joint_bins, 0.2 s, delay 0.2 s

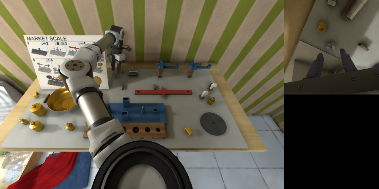R joints -41 96 99 60 86 98 25, 844 168 70, -19 17 -97, -68 -74 0, 42. Torso joints 651. Base. Head 0 52. Camera 245 0 586, 61 0 -79, 0 -100 0

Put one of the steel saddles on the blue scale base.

129 125 130 128 130 124 130 98 128 128 128 128 128 128
